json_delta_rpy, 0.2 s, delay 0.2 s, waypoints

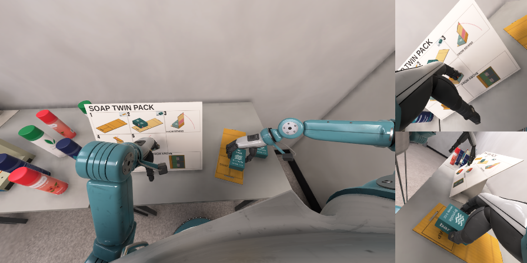R 324 -264 64, -11 20 -97, 56 82 10, 51, tips 15 13 124, 21 79 125, 4 80 125. L 369 60 153, -6 0 -100, -98 20 6, 96, tips 15 12 123, 21 -106 124, 4 -106 125. Base. Head -18 52. Camera 134 -23 571, 59 -19 -79, -31 -95 0

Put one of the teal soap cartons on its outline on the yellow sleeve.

{"right": {"position": {"x": -21.9, "y": -1.8, "z": -14.8}, "rotation": {"roll": 0.0, "pitch": 0.1, "yaw": 1.3}, "grip": 0.39, "thumb": {"thumb_x": 0.5, "thumb_y": 14.0, "thumb_z": -1.9}, "index": {"index_x": 0.5, "index_y": -8.5, "index_z": -0.9}, "middle": {"middle_x": 0.2, "middle_y": -5.5, "middle_z": -1.0}}, "left": {"position": {"x": 0.1, "y": 0.4, "z": -0.1}, "rotation": {"roll": 0.2, "pitch": -0.4, "yaw": 0.0}}, "base": {"forward": -0.3, "left": -0.6, "turn_left": 0.0}, "head": {"pan": -0.9, "tilt": -0.1}}
